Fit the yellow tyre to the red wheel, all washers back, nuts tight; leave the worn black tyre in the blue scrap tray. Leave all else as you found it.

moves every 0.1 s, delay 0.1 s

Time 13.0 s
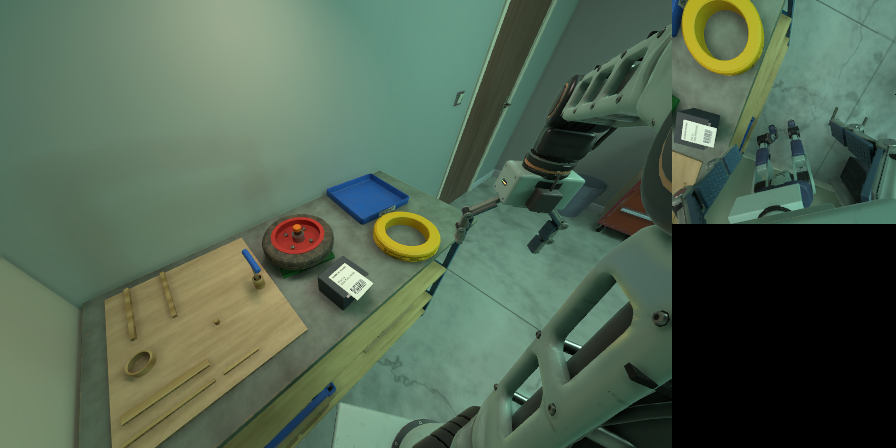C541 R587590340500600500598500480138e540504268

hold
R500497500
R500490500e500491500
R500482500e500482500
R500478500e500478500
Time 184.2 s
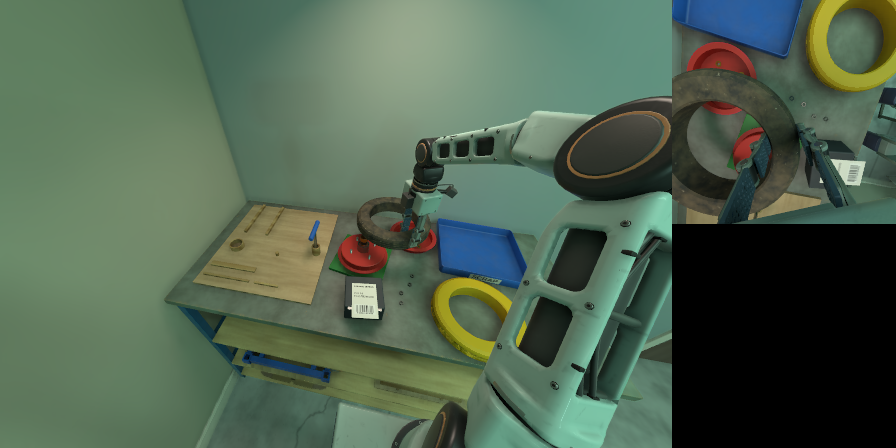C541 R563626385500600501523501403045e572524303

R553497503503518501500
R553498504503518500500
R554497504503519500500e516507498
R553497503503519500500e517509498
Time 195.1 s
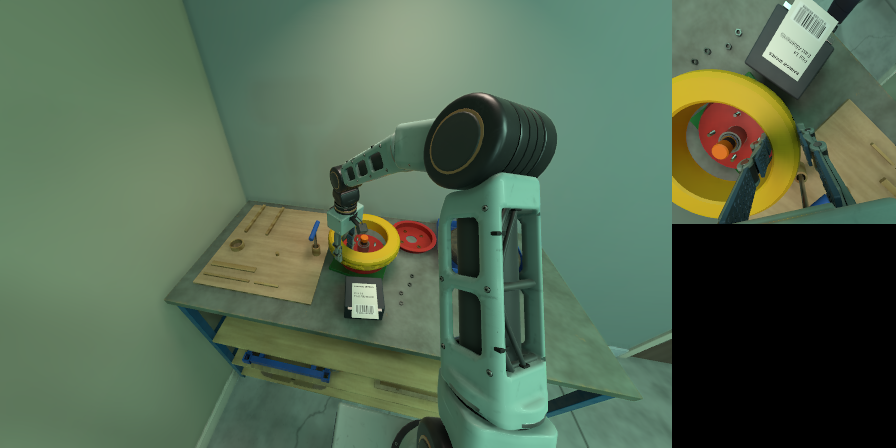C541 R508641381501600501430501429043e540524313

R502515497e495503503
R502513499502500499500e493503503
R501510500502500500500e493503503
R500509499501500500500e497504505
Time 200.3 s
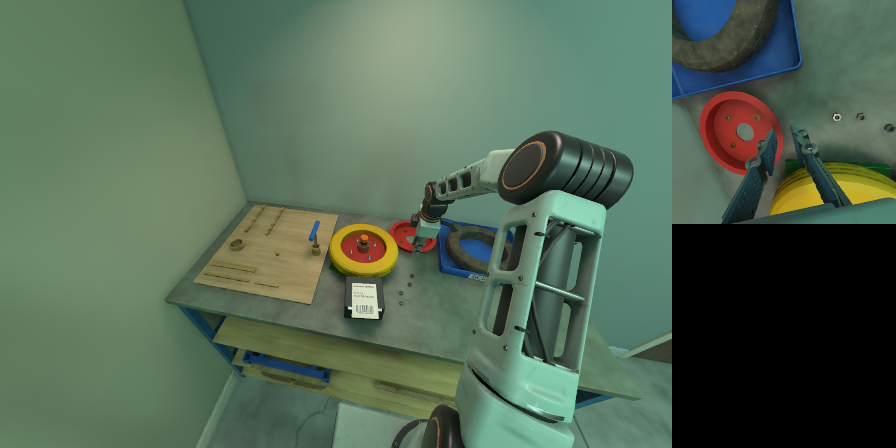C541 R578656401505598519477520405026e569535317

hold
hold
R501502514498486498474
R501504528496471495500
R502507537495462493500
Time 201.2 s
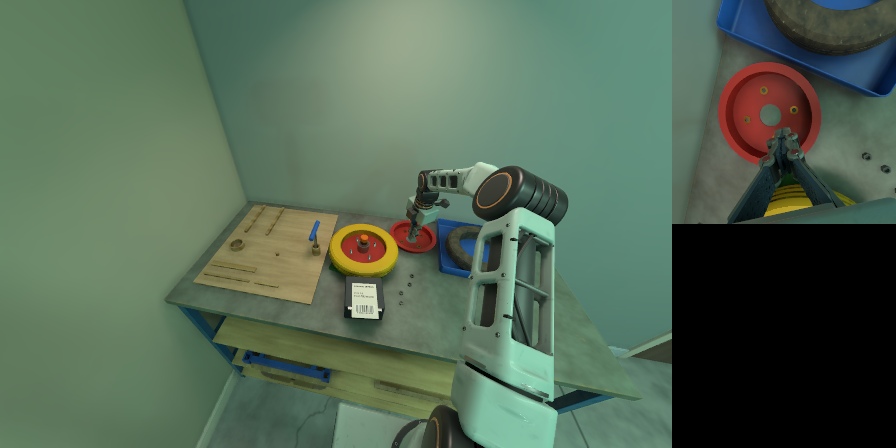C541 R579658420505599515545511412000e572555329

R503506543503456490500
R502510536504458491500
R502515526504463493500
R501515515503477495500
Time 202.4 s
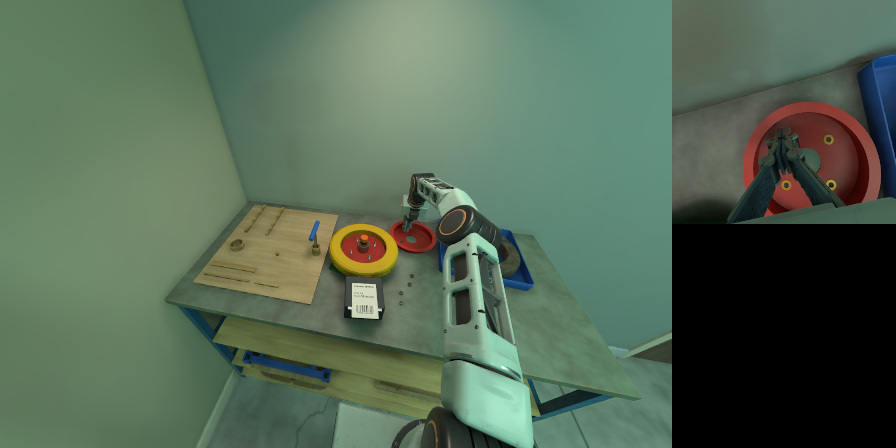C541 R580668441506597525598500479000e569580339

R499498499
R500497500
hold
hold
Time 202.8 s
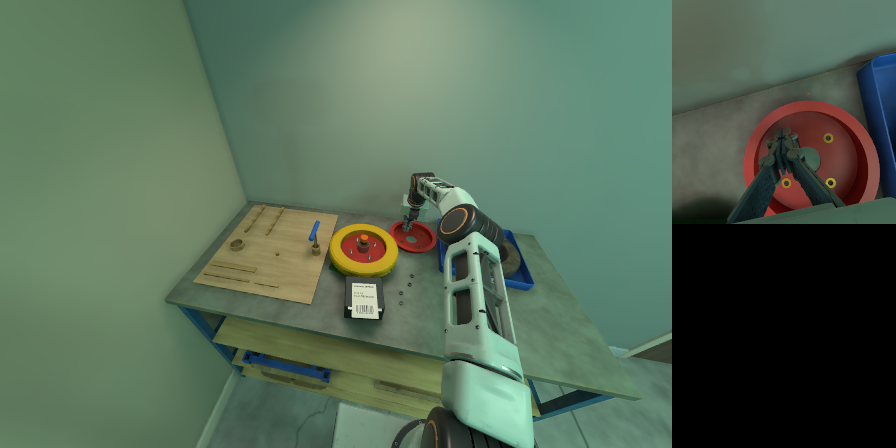C541 R580667441506597525598500478000e569578338

hold
R499489499499507502500
R499479496498516503500
R499480484498526505500e505478494
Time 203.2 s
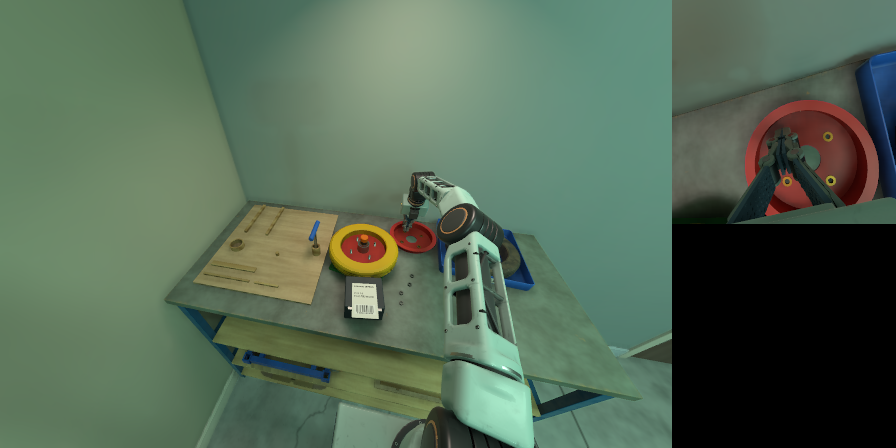C541 R579665440505597524597501474000e568578338

R499489471497535507526e511466487
R500494463497539508500e511460483
R498494462499539508500e510459482
R497496461500540509500
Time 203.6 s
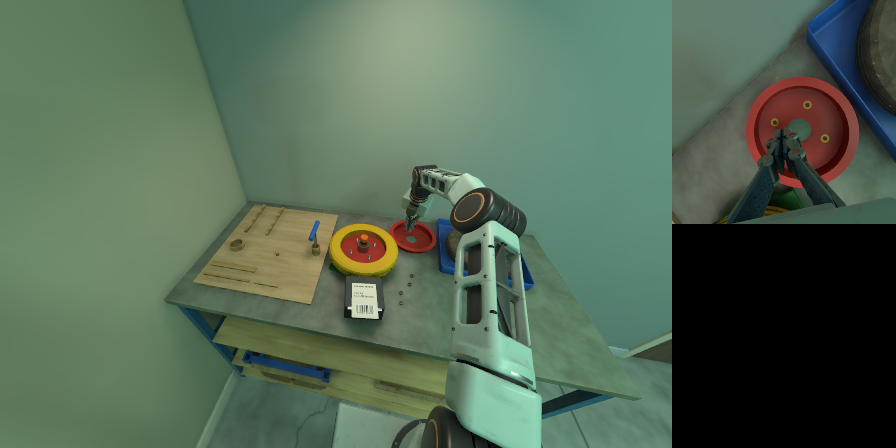C541 R579659430507598518574507433005e571565334

R499495461501540509500
R498495462502540509500
R497495462503539508500
R498496465503536507500
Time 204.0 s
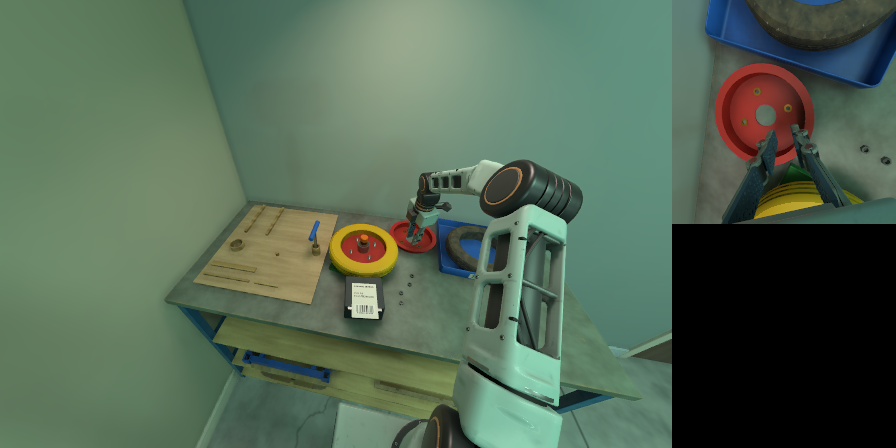C541 R578657413504598517522516404026e573547324

R499497471503531506500
R499498483501518503500
R499500493500507501500
hold
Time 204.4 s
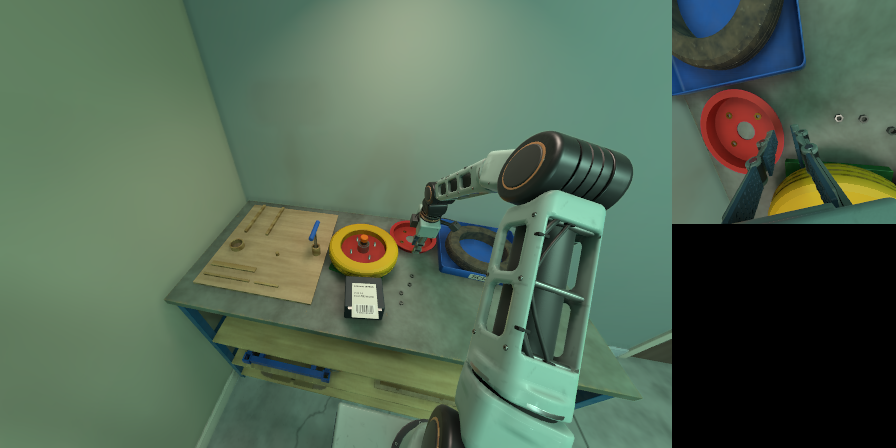C541 R577655401505598520478521405026e569535317

hold
hold
hold
hold
R501505503507500498500
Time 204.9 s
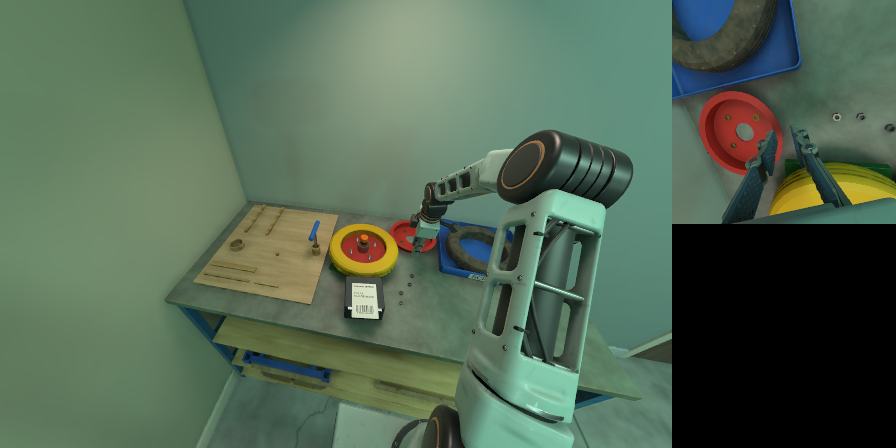C541 R577656401505598520477520405026e569535317

R501510505514500497500
R501512505516500496500
R501513506516500496500
R500513507511500498500
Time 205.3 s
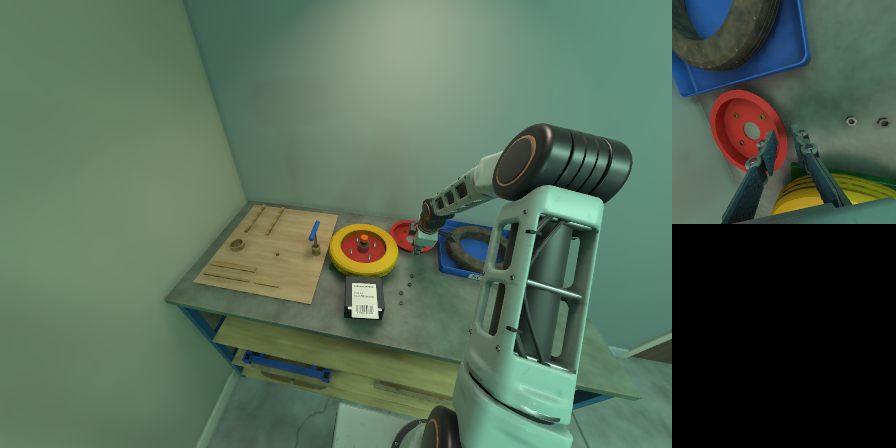C541 R578660403509592538478539410026e565533316

R501514506506500499494
R503513506
R501510505
R500505503
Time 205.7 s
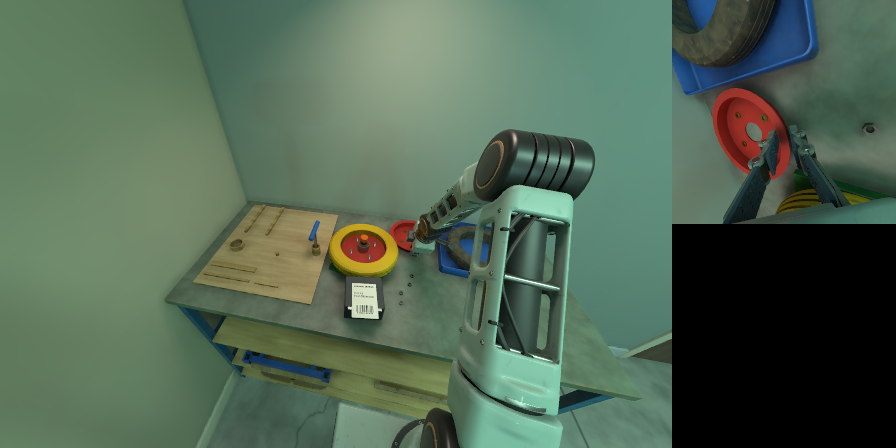C541 R578666406511589545479546414020e561535320

R500502501
hold
hold
R500500500500500500480
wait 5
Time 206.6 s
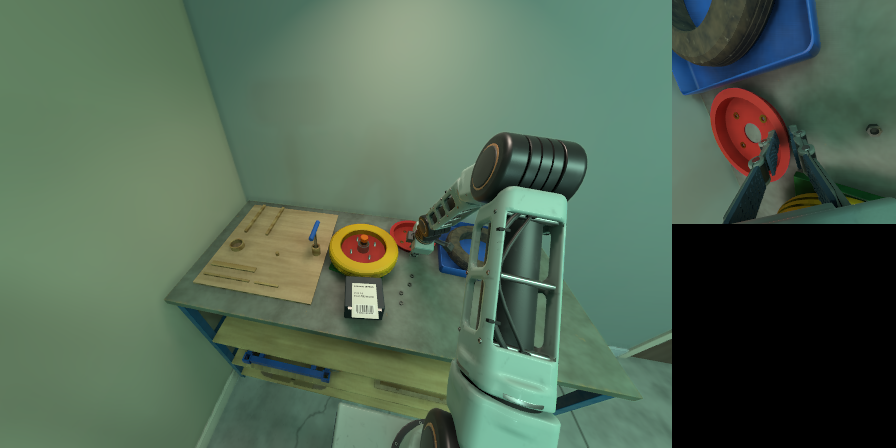C541 R578667406511589545479546414020e561536321

hold
hold
hold
hold
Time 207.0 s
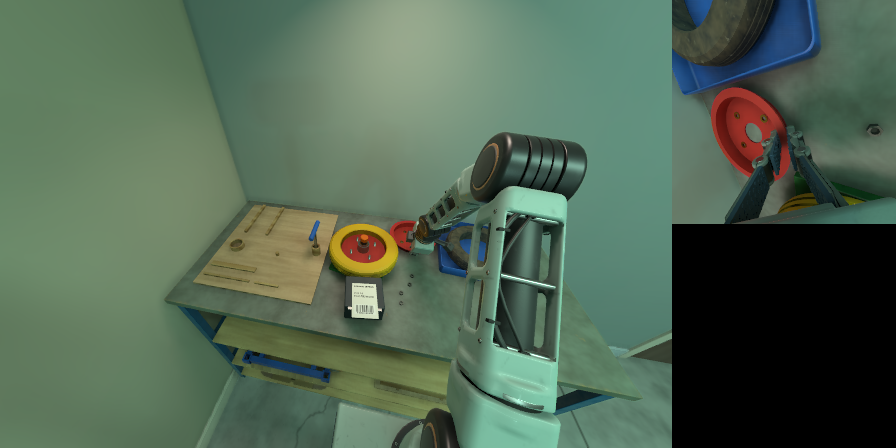C541 R578667406511588545479547414011e561536321

hold
hold
R500499500505500499500
R500498500509500498500
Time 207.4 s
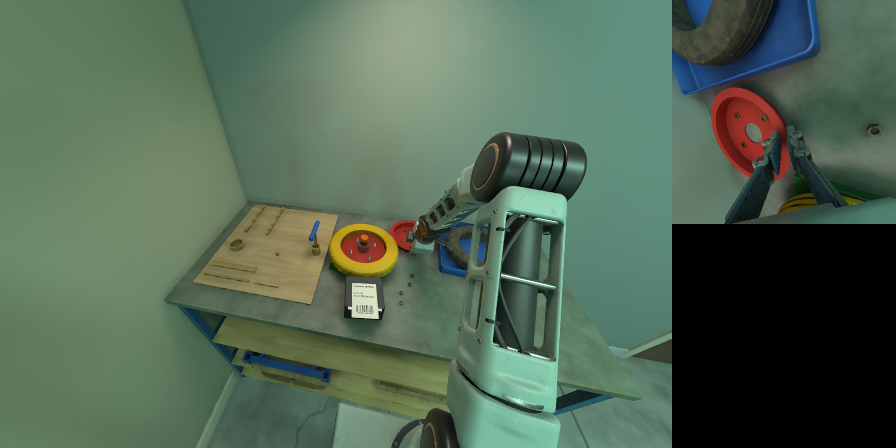C541 R578667406511588546479547414011e561536321

R499497499511500497500
R500493500511500497500e468498505
R500485500507500498500e480493497
R500475501e494485488
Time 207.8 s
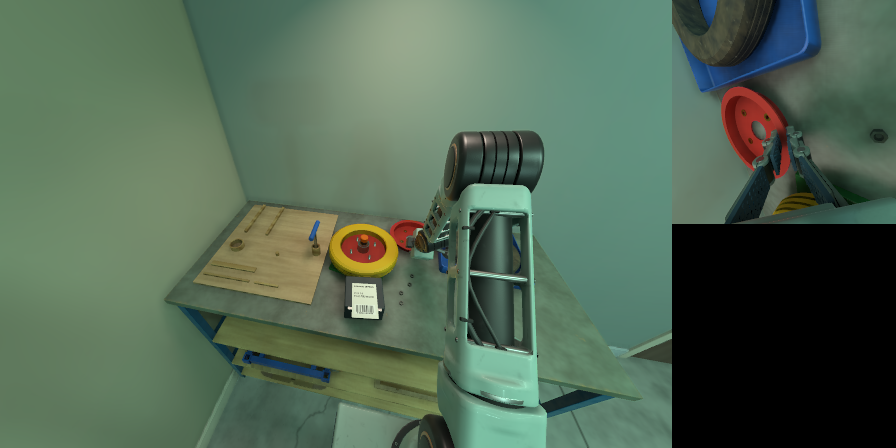C541 R578665406514580559481561423010e550535322

R501467500
R501461500
R499458500
R498459499
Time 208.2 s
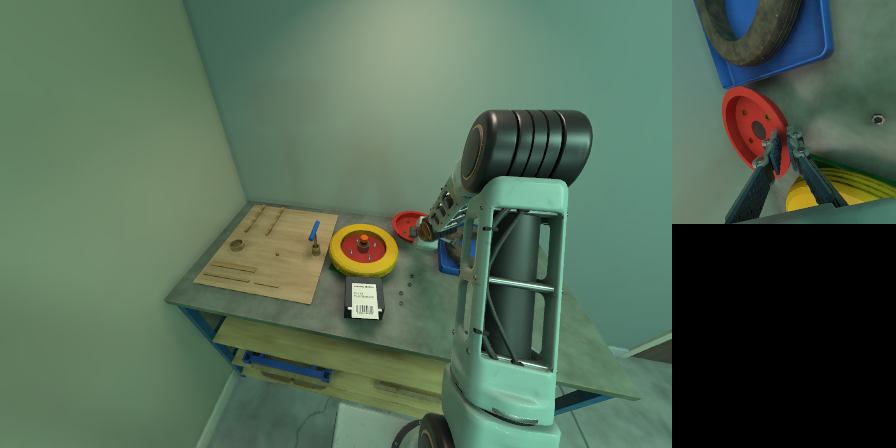C541 R578651406515580559481561423010e551527315

R492462496
R485465493
R477473488
R470481486
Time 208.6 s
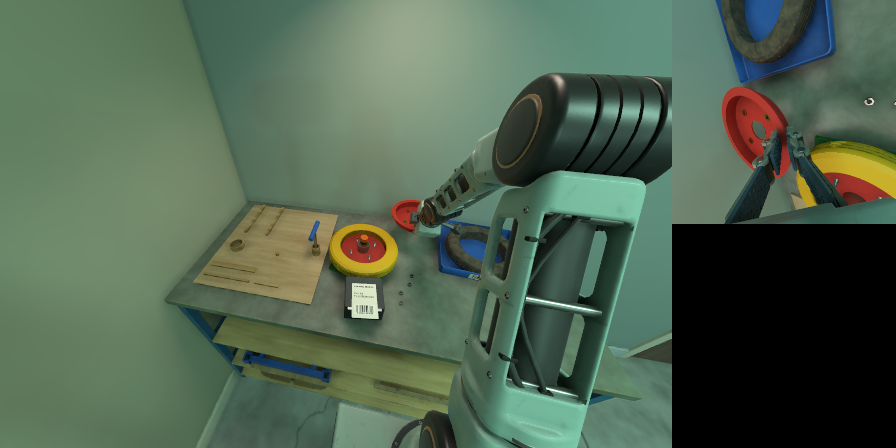C541 R574635404514579559481561423010e551518303

R466491483501499500500
R465496483
R465499482
R464499483
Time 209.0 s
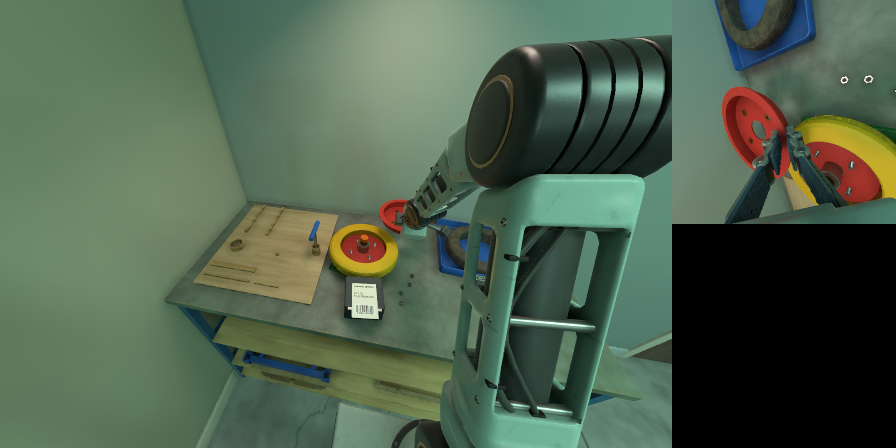C541 R559632396514579560482561423010e539513296

R465499482
R464499482
R464499482
R464500483
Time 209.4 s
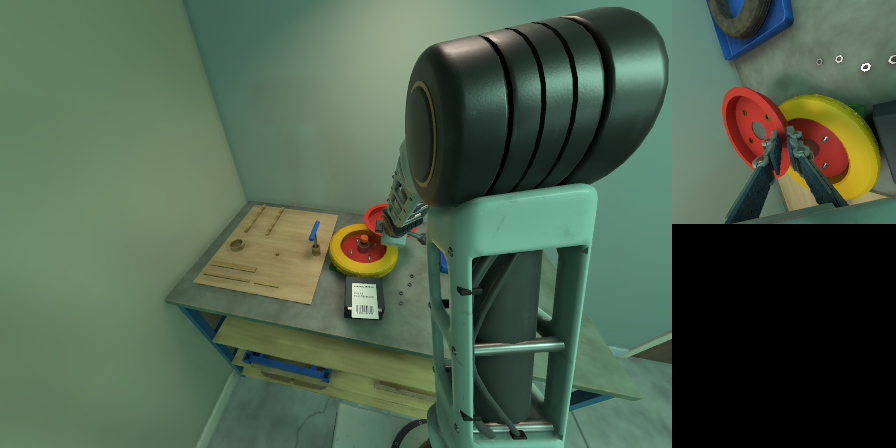C541 R544632389514579559482561423010e524511290

R464500483
R464500482
R467499484
R472499486
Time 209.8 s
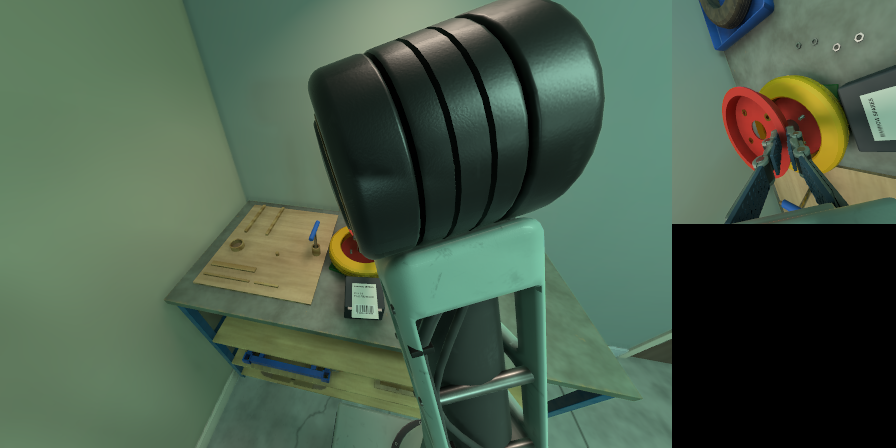C541 R529632381514579559482561423010e511512282

R483500492
R492500496501499500500
R498499499
R499499499
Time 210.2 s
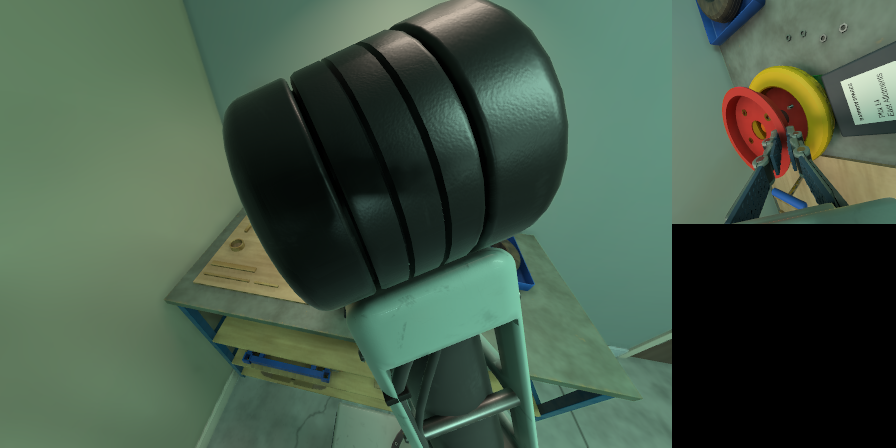C541 R522632378514579559482561423010e504512277

R499499500
hold
hold
R500499500502500500500
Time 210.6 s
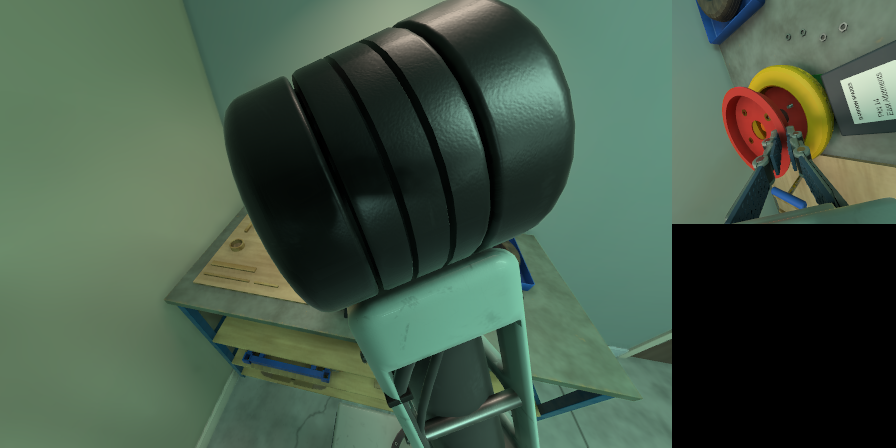C541 R522632378514579559482561423010e505512277

hold
hold
R500506501500500499500
R500513501
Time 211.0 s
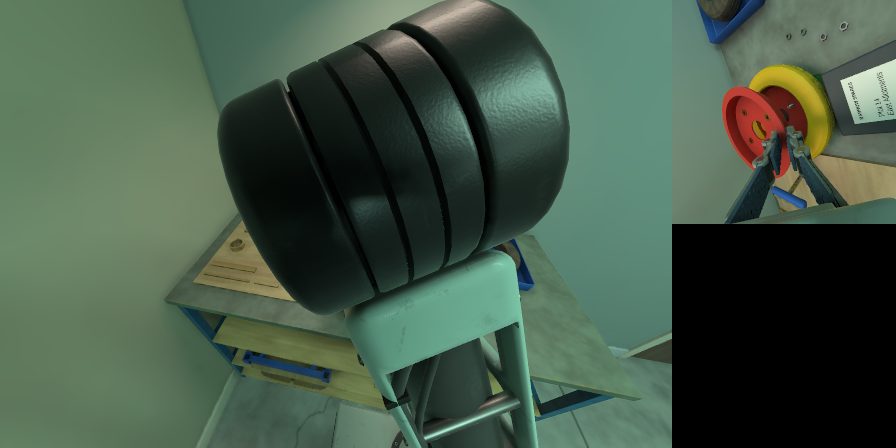C541 R522632378514579560482562423010e504512277

R500516501
R500515500
R500514499501500499500
R499513499
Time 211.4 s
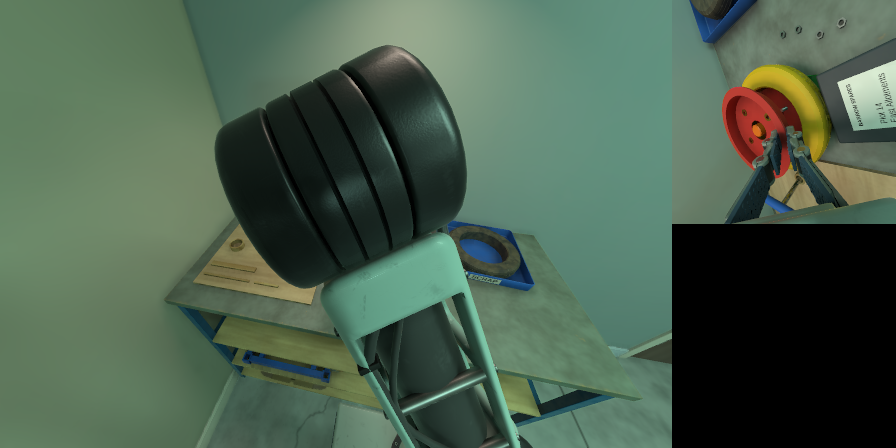C541 R522639378514579560483561423010e501515282

R499510499
R500504500
R501501500
R500500500502500500500
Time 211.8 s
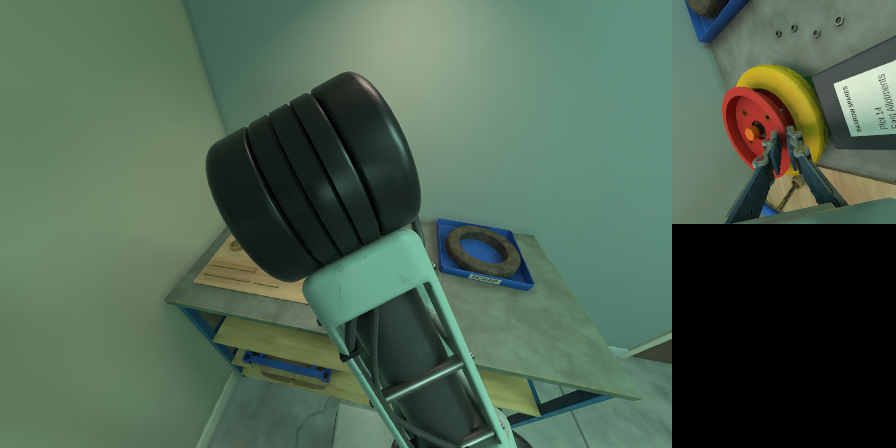C541 R522643378515579560483561423010e498518285

hold
hold
hold
hold
R499502499
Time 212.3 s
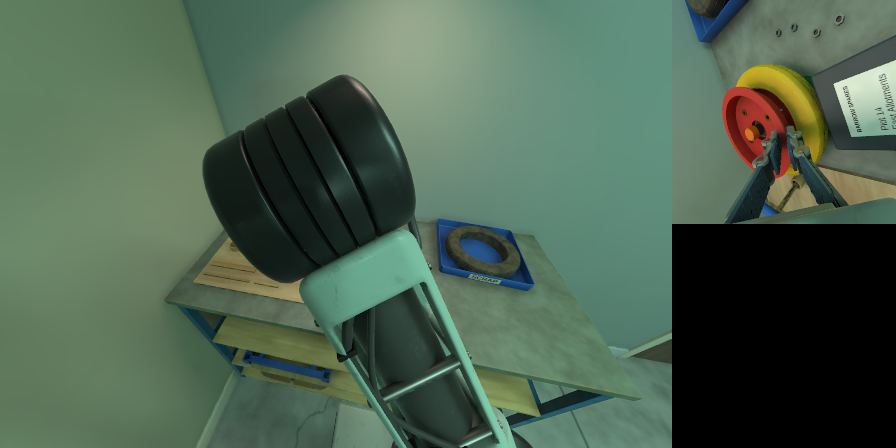C541 R522643378515579560483562423010e497518285

R498504498
R500504499502500499500
R501502500
R502501501
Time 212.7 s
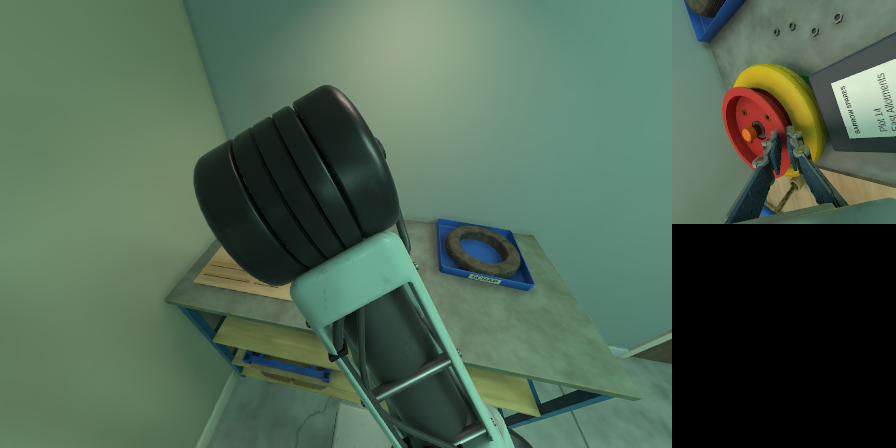C541 R522645378515578561484563424010e496520285

R502500502500500500500
R501501501499500501500
R499501500498500502500
hold
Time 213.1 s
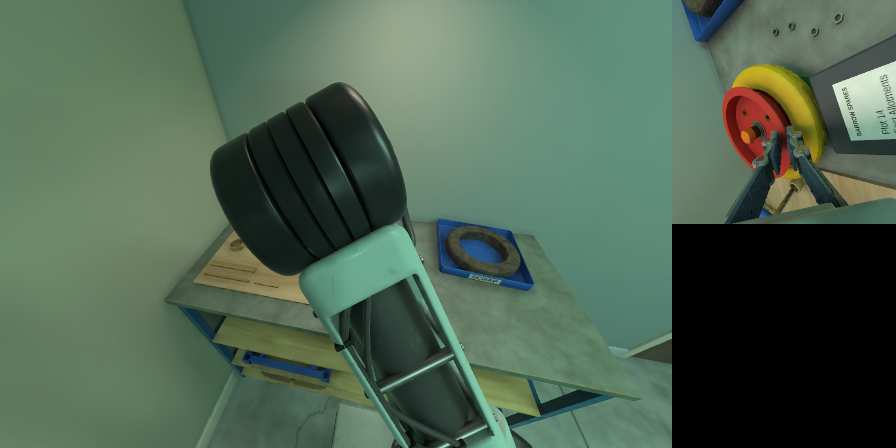C541 R522646378514579559483561423010e497520287

hold
hold
R500499499
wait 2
R500500499500500500510
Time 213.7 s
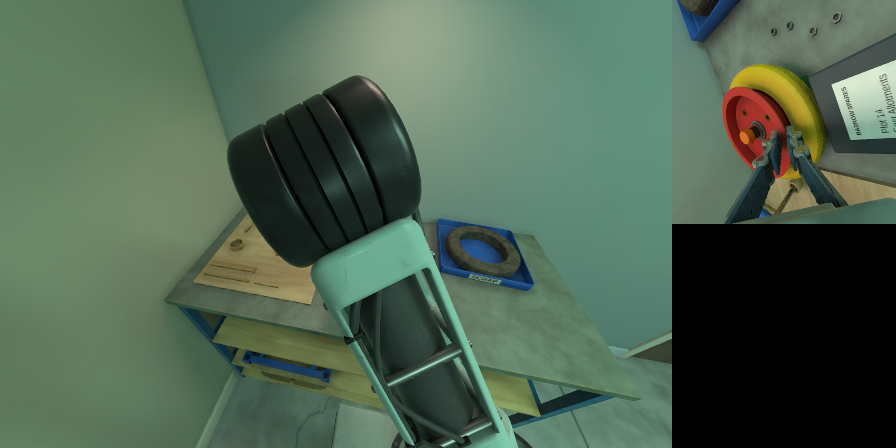C541 R522646378514580558482560422010e499519288

R500500500500500500507
hold
hold
hold
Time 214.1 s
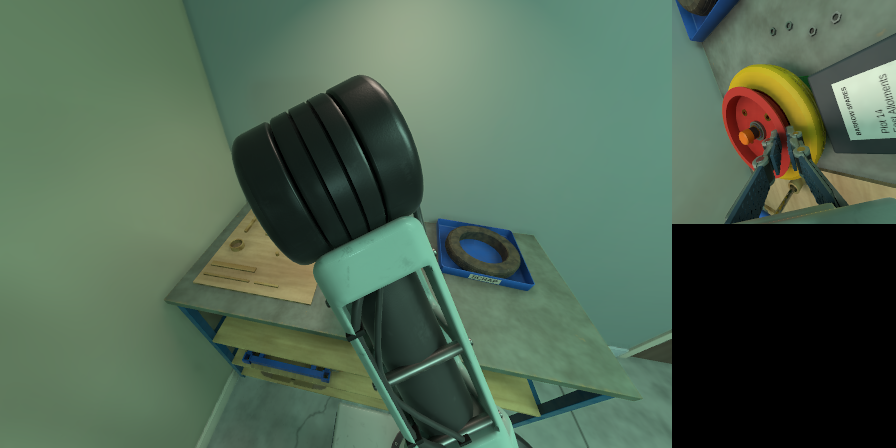C541 R522646379513580558482559422010e499519288

hold
hold
hold
R500500499
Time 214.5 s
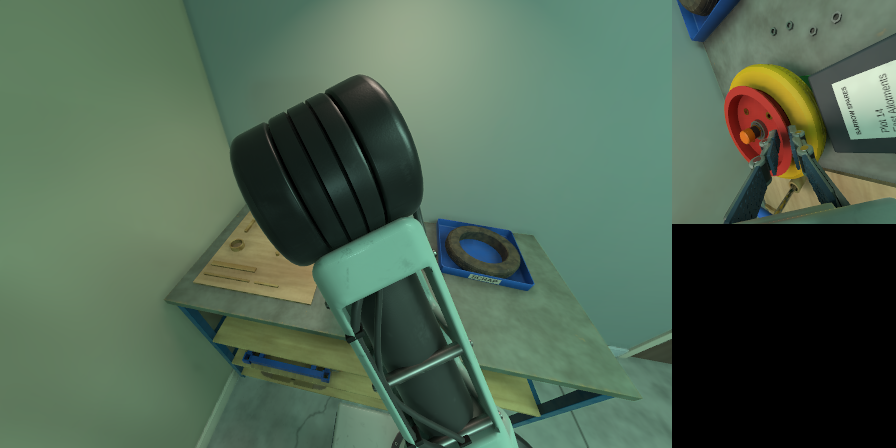C541 R522646379513580558482560422018e499519288

R500498498
R499496497500500500504
R499495496
R499493495
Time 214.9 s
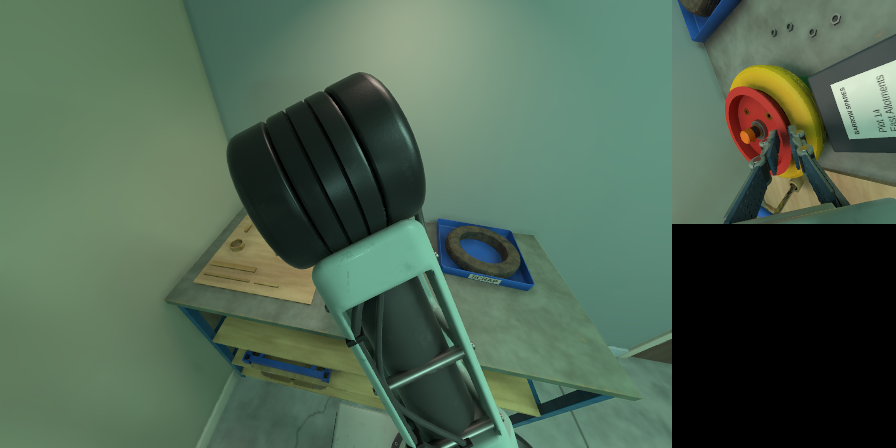C541 R522645378513580558482560422019e499518287

R499491494
R498487491499499500500
R497481488498496500500
R498482492497493501500
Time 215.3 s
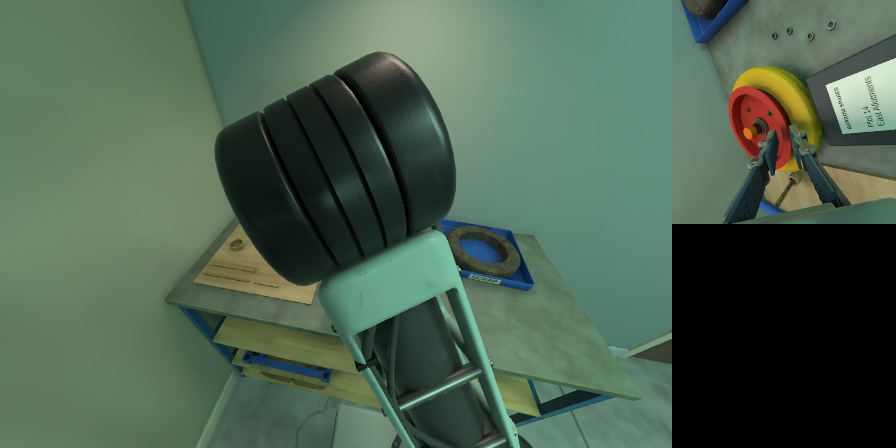C541 R521641375513580558483560422021e501515281

R500490500496492501500
R502496507495491500500
R502497508495490500500
R502496507495490500500
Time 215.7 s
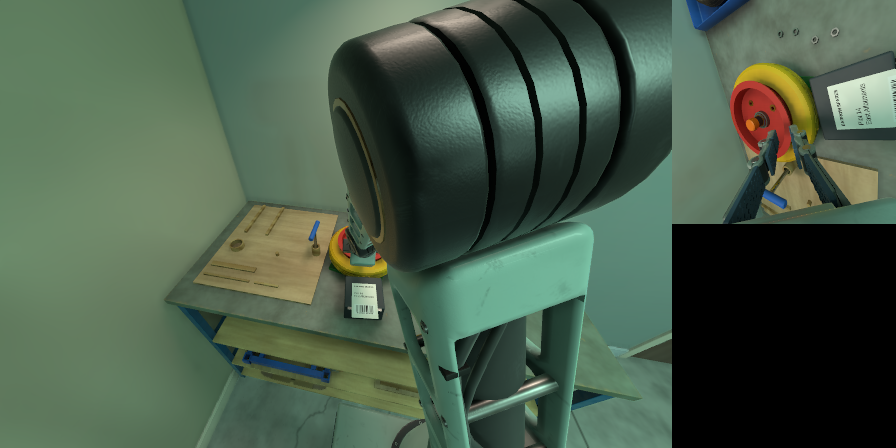C541 R521636374506584555492555417021e515510280

R502496508496490500500
R502497509495490500540
R503499512494488500540e529502515
R503500514494487500540e524505517
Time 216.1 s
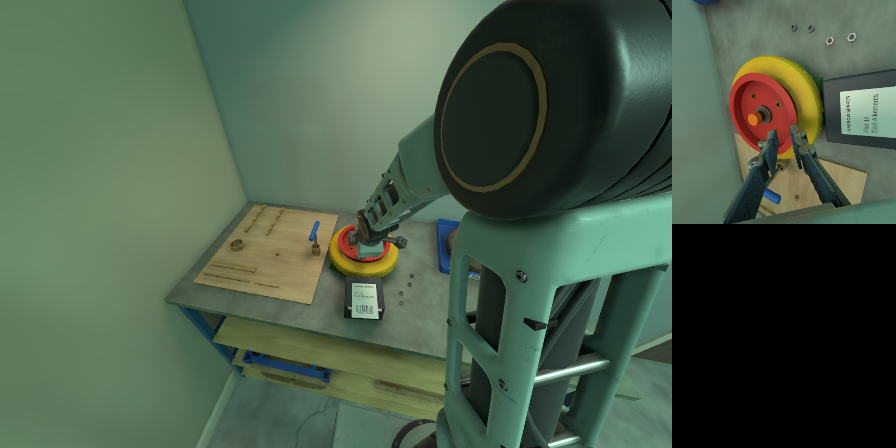C541 R522634378499587549505549413021e530508285

R502501515494486500540e520506518
R504500516493484499540e518508520
R505500522491479497528
R507502528489473495500
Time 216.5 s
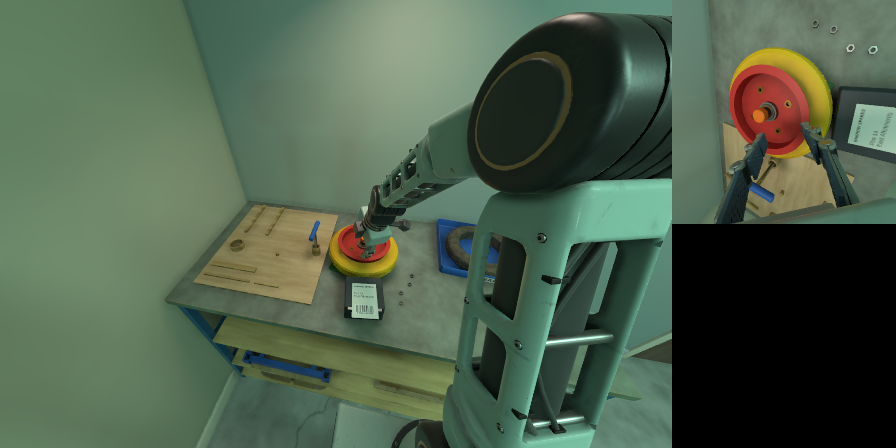C541 R523634384490592539524540412067e538511293

R507504529488471493500
R507507526488470492500
R505512519490471491500
R504518514492471490500
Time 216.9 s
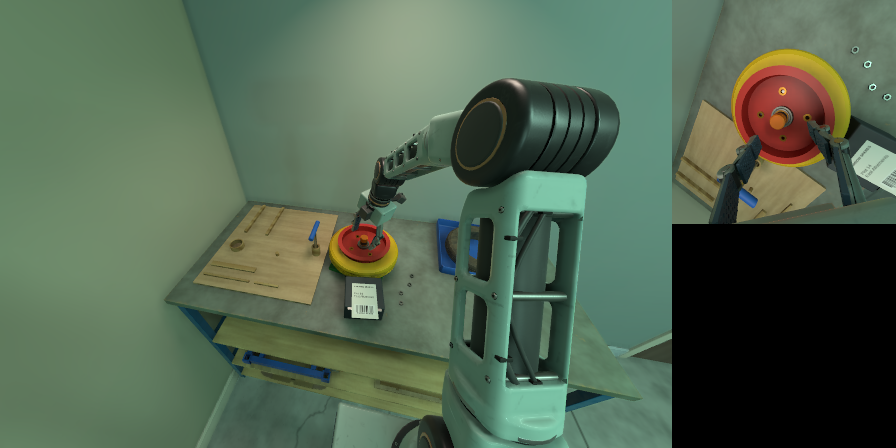C541 R526636396487598516562521425080e544522310

R502522509493472490500
R501522505494476490500
R500514501497486494500
R500505500500495498500
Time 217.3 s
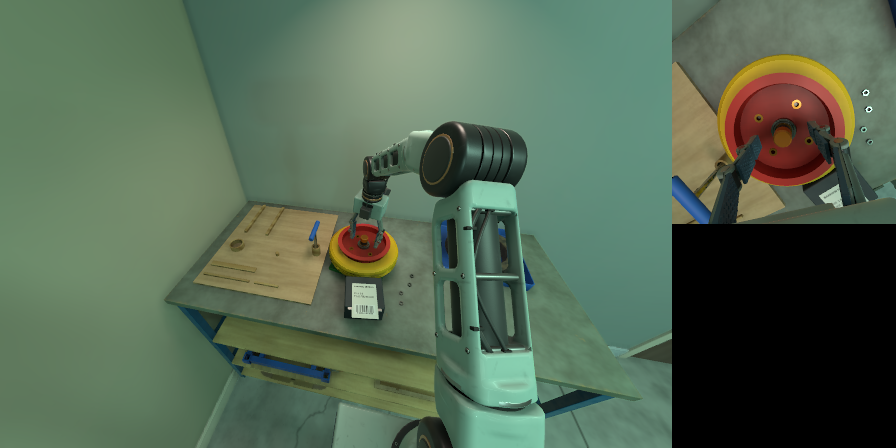C541 R527644400498600501589502455080e542534323

hold
hold
hold
hold
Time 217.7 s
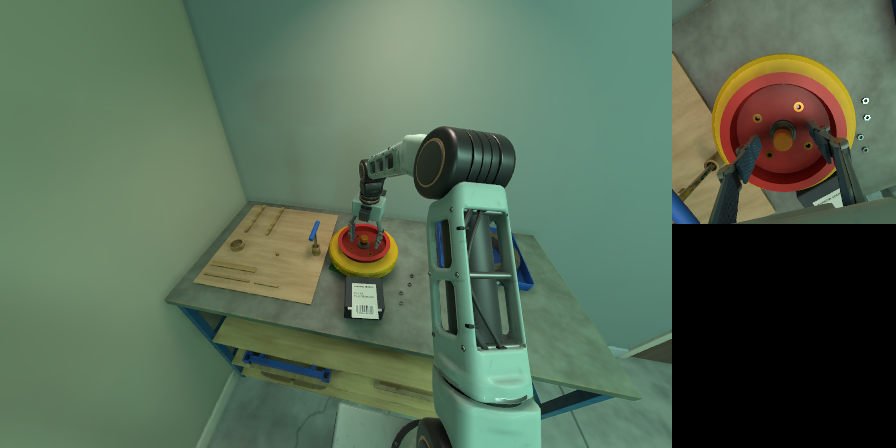C541 R527646400500600500591501459080e542535323

hold
R499505501
R499509502
R499510501
R500507500
R500507500
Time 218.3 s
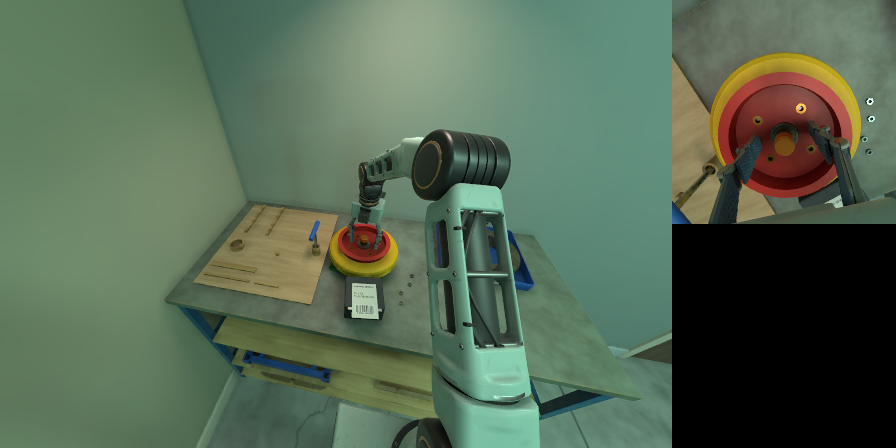C541 R527648401500600500591501459080e541536324

R500508500
R500509500
R500509500
R500508499500500499497
